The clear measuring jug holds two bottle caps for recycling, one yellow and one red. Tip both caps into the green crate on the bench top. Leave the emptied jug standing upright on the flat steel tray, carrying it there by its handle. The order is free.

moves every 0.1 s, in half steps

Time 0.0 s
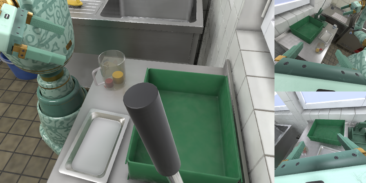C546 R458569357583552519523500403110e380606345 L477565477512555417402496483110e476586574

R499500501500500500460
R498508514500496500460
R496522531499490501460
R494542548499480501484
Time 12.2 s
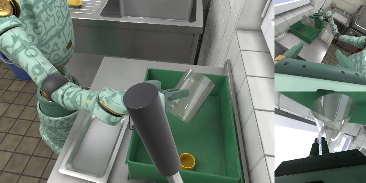C546 R532608356589524539454549574009e432625377 L477565477512555417402495483110e476586574

R479438505473500521500e481452434
R478454504471498523500e477446433
R476468505473498524500e480444439
R473470506473498524500e482440446
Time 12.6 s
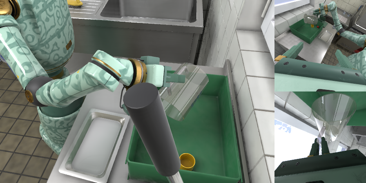C546 R528598357583546532445555563009e428614364 L477565477512555417402495483110e476586574

R471476506472500525500e484440453
R468478506470500524500e488440462
R466484507470500524500e487440467
R465486506473498524500e487438469
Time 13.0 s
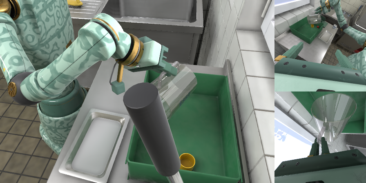C546 R521594359572566519435556551009e425602355 L477565477512555417402495483110e476586574

R464490507473498524500e487438472
R462494506473500524500e490440478
R461498508472500525500e489442482
R461500508472498525500e492446488
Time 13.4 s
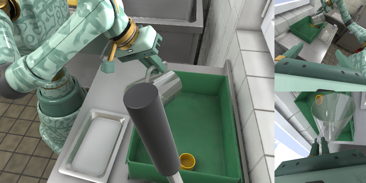C546 R514593360559581504425552540009e422589350 L477565477512555417402495483110e476586574

R459504506472498525500e492448490
R458508508472500525500e491446492
R458510508470500524500e496448496
R458512508470500524500e494450497
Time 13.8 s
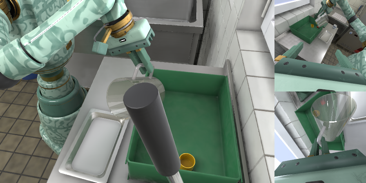C546 R505595361543589486416545529009e420578349 L477565477512555417402495483110e476586574

R458518508472500525500e499448501
R459522506472500525500e502454504
R459524506472500525500e505456507
R459526506472500525500e508456510
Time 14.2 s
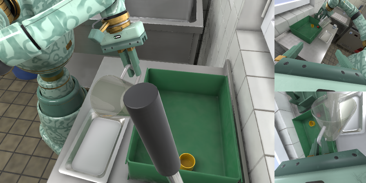C546 R497600363526590466408534521009e420569349 L477565477512555417402495483110e476586574

R459528506472500525500e511456515 Le499496501
R461532508472500525500e515454519
R462536506472500525500e524460524
R466536504472500525500e528462528
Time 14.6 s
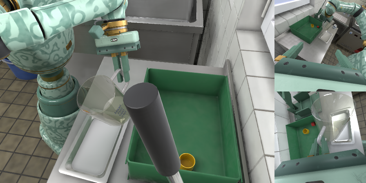C546 R489607364510585448403521515009e423560353 L477565477512555417402495483110e476586574

R466540504472500525500e536464535
R465544503472500525500e539470538
R466552504472500525500e546490539
R468564506472500525500e551516536
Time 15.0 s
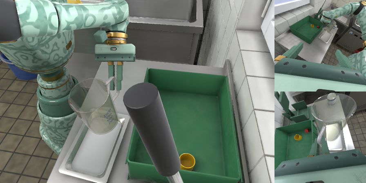C546 R482617364495573432401506513009e431555360 L477565477512555417402496483110e476586574

R472582507480500519500e548538527
R475594507486500512500e539554519
R482588505
R489572503497498503500
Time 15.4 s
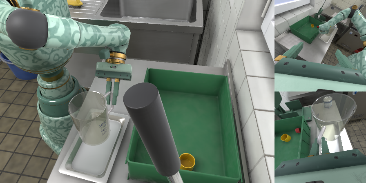C546 R477635366488563424401497513009e439564364 L477565477512555417402495483110e476586574

R497546503
R499526501
hold
hold
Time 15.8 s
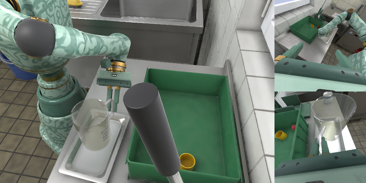C546 R477642366489563423401497512009e440569364 L477565477512555417402495483110e476586574

hold
R499500501
R499506501
R499510501
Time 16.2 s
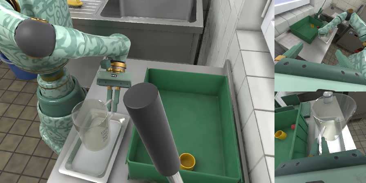C546 R477643366489563424401497512009e440570364 L477565477512555417402495483110e476586574

R499510499
R499508499
R499508501
R499510501
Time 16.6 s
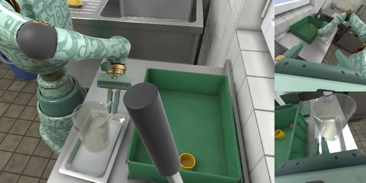C546 R477645366489563423401497512009e441571365 L477565477512555417402495483110e476586574

R500510500
R499510499
R499510501
R499510501
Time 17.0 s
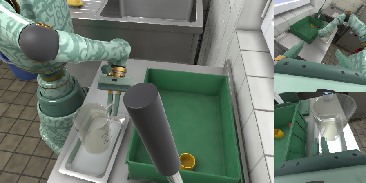C546 R477648366489563423401497512009e441573365 L477565477512555417402495483110e476586574

R499508501
R499510501
R499510501
R500508500
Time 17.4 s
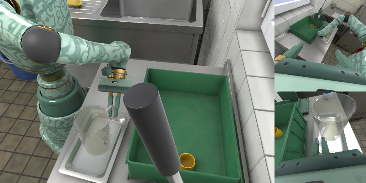C546 R477650366489563423401497512009e442575365 L477565477512555417402495483110e476586574

R500506500
R499498501
hold
R499498499
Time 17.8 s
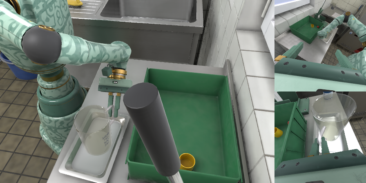C546 R477650366489563423401497512009e442575365 L477565477512555417402495483110e476586574

hold
hold
hold
R500498500500500500540
R499498499500500500540
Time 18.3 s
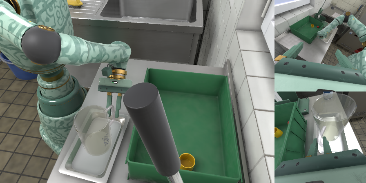C546 R477650366489564424401497512033e442575365 L477565477512555417402495483110e476586574

R499500499500500500537
hold
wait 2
R499498501
R500492508
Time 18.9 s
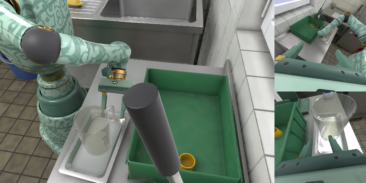C546 R477650366489563424401497512054e442575365 L477565477512555417402495483110e476586574

R502482521e515478519
R506464538e523462531
R507446555e523458534
R509434562
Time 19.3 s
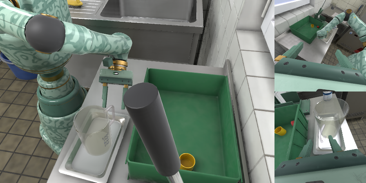C546 R478643373489563423401497512054e445569370 L477565477512555417402496483110e476586574

R509430559
R507432549499502501500
R503442538
R504456525e504466522
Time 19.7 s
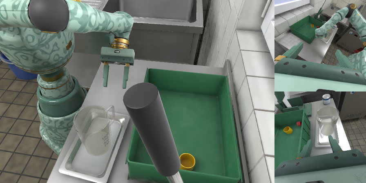C546 R480630384488563423401496512054e448559377 L477565477512555417402495483110e476586574

R504472514500500500500e501470517
R500486506
R499494501
hold
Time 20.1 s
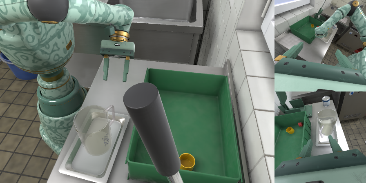C546 R480626386488563423401496512054e448555379 L477565477512555417402495483110e476586574

hold
hold
hold
hold
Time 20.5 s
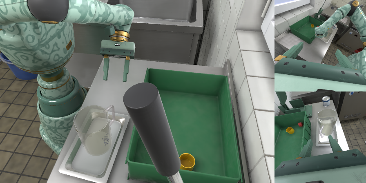C546 R480626386488563423401496512054e448555379 L477565477512555417402495483110e476586574

hold
hold
hold
hold
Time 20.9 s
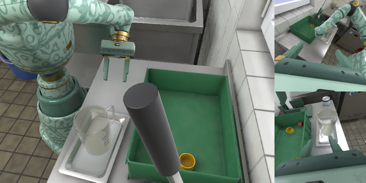C546 R480626386488563423401496512054e448555379 L477565477512555417402495483110e476586574

done
